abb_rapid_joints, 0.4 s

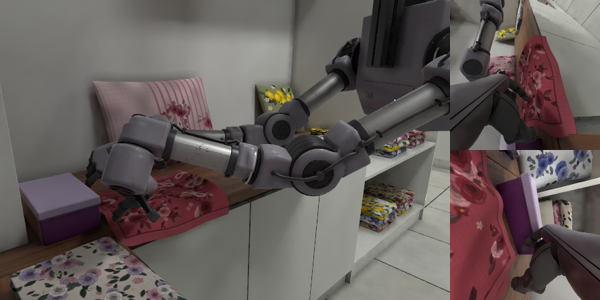R joints 50 -15 44 -16 -38 -42, 796 -128 44, 51 -40 -76, 71 69 12, 36, tips 15 11 125, 24 81 126, 5 43 74, -11 40 66, -27 38 59. L joints 52 -5 53 52 -89 -121, 690 42 49, 52 -39 -76, 49 86 -11, 35, tips 15 -12 124, 24 -81 126, 5 -44 74, -11 -40 66, -27 -38 59. Torso joints 335. Base. Camera 548 729 376, -11 -96 -27, -99 11 1
T_ROB_R: MoveAbsJ [49.9,-15.2,44.1,-16.0,-37.5,-42.2], vmax, fine, tool0;
T_ROB_R: g_MoveTo 35.7;
T_ROB_R: Set_thumb [15.0,11.2,124.6];
T_ROB_R: Set_index [23.5,80.6,125.8];
T_ROB_R: Set_middle [5.0,43.1,74.4];
T_ROB_R: Set_ring [-11.3,40.1,65.8];
T_ROB_R: Set_little [-27.1,37.9,59.2];
T_ROB_L: MoveAbsJ [52.2,-5.5,53.1,52.3,-88.9,-120.6], vmax, fine, tool0;
T_ROB_L: g_MoveTo 35.4;
T_ROB_L: Set_thumb [14.5,-11.7,124.4];
T_ROB_L: Set_index [23.5,-80.8,126.0];
T_ROB_L: Set_middle [5.0,-43.5,74.2];
T_ROB_L: Set_ring [-11.3,-40.3,66.1];
T_ROB_L: Set_little [-27.1,-37.8,59.4];
Set_torso [335.1];
Set_base [0.0,0.0,0.0];

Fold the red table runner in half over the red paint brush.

T_ROB_R: MoveAbsJ [50.7,-15.7,49.2,-15.0,-43.3,-43.7], vmax, fine, tool0;
T_ROB_R: Set_thumb [14.9,11.4,124.6];
T_ROB_R: Set_index [23.7,80.7,125.8];
T_ROB_R: Set_middle [5.0,43.1,74.5];
T_ROB_R: Set_ring [-11.3,40.1,65.7];
T_ROB_R: Set_little [-27.2,38.0,58.5];
T_ROB_L: MoveAbsJ [52.9,-5.6,57.9,52.3,-92.1,-116.1], vmax, fine, tool0;
T_ROB_L: g_MoveTo 35.3;
T_ROB_L: Set_thumb [14.7,-11.8,124.4];
T_ROB_L: Set_index [23.7,-80.8,126.0];
T_ROB_L: Set_middle [5.0,-43.5,74.3];
T_ROB_L: Set_ring [-11.4,-40.3,66.2];
T_ROB_L: Set_little [-27.2,-37.8,58.7];
Set_torso [301.2];
Set_base [-0.1,0.0,0.0];
